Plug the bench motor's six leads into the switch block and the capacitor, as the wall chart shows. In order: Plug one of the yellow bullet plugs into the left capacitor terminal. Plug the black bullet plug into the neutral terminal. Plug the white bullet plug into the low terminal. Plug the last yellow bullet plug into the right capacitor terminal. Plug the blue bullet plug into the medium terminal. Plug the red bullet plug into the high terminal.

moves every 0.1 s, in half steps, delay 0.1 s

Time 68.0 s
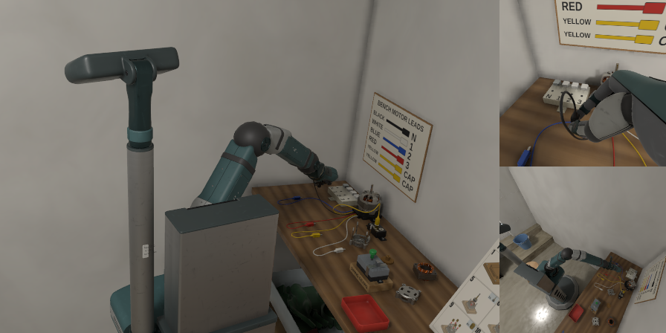C524 R580708690487577563598500521001t515536625i516558626m506545562e511630586

B502500499
B510500494
B522500487
B535499478
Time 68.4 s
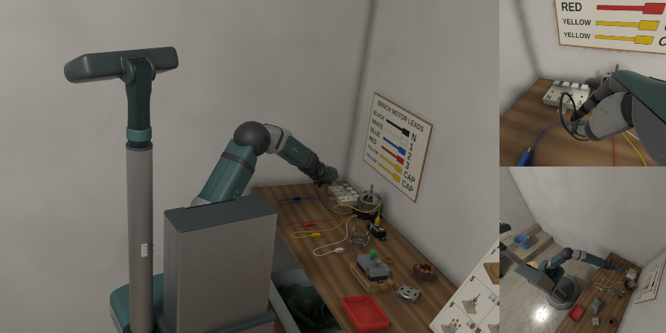C524 R581708692488576563598500519000t515536625i516558626m506545562e510630590

R501500502 B546499471
R502500499 B554498467
B559498465
B562498463
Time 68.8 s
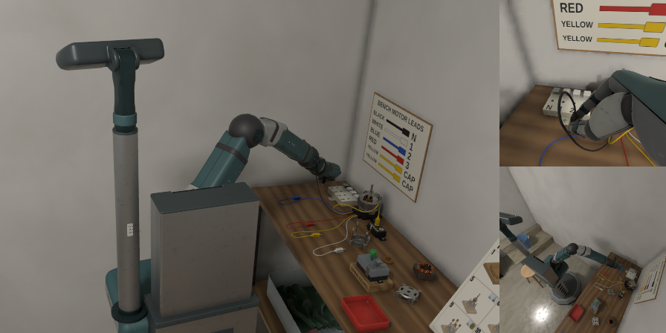C524 R586708702494577564600500509000t515536625i516558626m506545562e506630607

B562498463
B560498464
B554498468
B546499473
